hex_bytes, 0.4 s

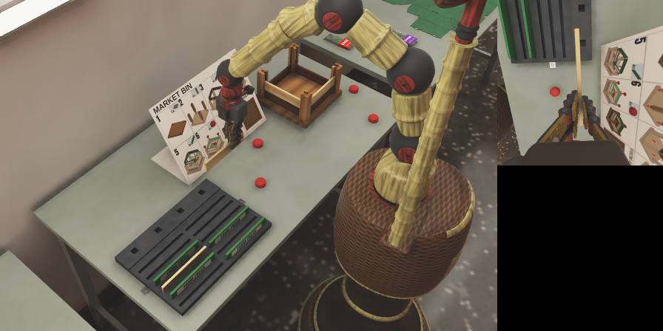R -54 1320 1290, 0 100 0, -77 0 64, 7. Base. Camera 2306, 0 75 67, 100 0 0

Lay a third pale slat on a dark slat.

3659807247FB7DD801FFF800800800
